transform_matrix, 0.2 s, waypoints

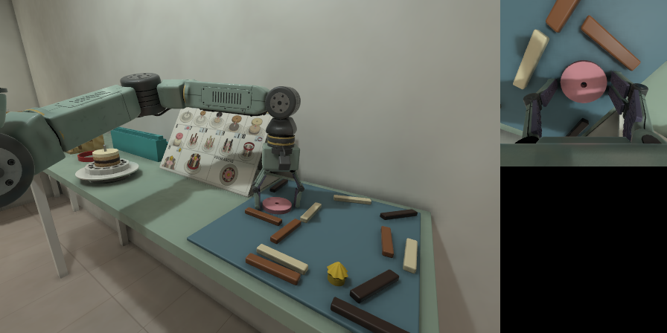R 607 -356 24, 0 0 -100, -34 94 0, 88. Base. Camera 82 -474 295, 89 33 -32, 35 -94 2
matrix: -0.939 -0.343 0.000 0.607 -0.343 0.939 0.003 -0.356 -0.001 0.003 -1.000 0.024; gripper: 0.088
base: 0.000 0.000 0.000

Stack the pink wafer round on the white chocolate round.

matrix: -0.939 -0.343 0.000 0.607 -0.343 0.939 0.002 -0.356 -0.001 0.002 -1.000 0.025; gripper: 0.060
